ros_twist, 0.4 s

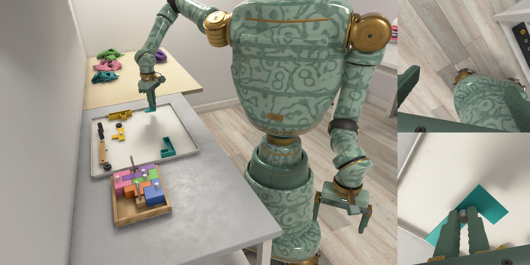R 119 -576 840, 0 -1 -100, 100 8 0, 11. L 401 254 710, 0 0 -100, 0 -100 0, 110. Base. Camera 1073 196 1373, -75 -42 -51, -45 89 -7

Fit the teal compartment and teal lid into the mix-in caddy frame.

right_twist: {linear: {x: 0.140, y: 0.140, z: 0.046}, angular: {x: 0.00, y: 0.02, z: 0.08}}
right_gripper: {position: 0.000}
left_twist: {linear: {x: 0.000, y: 0.000, z: 0.000}, angular: {x: 0.00, y: 0.00, z: 0.00}}
left_gripper: {position: 0.110}
cmd_vel: {linear: {x: 0.000, y: 0.000}, angular: {z: 0.000}}
